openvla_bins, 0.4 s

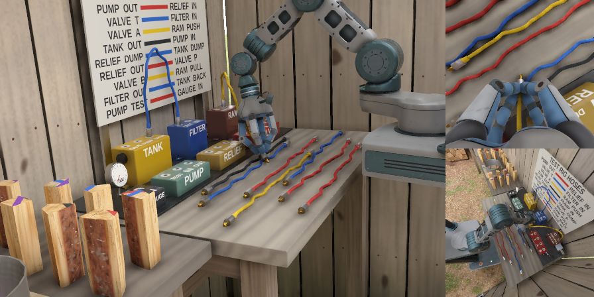R 121 -2 1548, 22 98 0, -94 21 29, 7, tips 0 -9 156, 10 0 157, 0 18 157, -17 0 157. Base. Camera 445, -7 -96 -26

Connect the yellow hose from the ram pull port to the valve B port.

128 124 127 128 128 128 0 128 128 128 129 128 129 128 129 129 127 128 129 128 128 128
